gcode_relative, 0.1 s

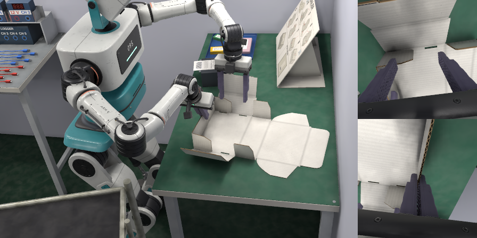R 396 -3 57, 5 48 -87, -100 10 -1, 3. L 488 91 83, -1 -11 -99, 99 -10 0, 81. Base. Camera 814 -1303 1118, -30 73 -61, 95 28 -12

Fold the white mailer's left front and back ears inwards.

T1 G91 G1 X0.0 Y0.0 Z0.0 A0.0 B0.0 C0.0 S0.3
T2 G91 G1 X16.2 Y1.6 Z13.0 A0.0 B0.0 C0.0 S89.2
